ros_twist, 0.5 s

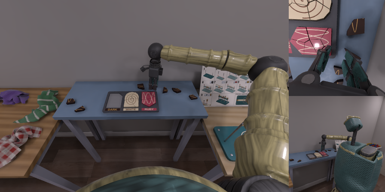R 713 -255 66, 0 1 -100, 87 -49 0, 43. Head -16 44. Camera 129 -24 565, 69 -20 -69, -28 -96 0

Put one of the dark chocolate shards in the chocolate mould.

twist: {linear: {x: 0.053, y: -0.037, z: 0.000}, angular: {x: 0.01, y: 0.01, z: -1.91}}
gripper: {position: 0.043}
head: {pan: 0.00, tilt: 0.00}
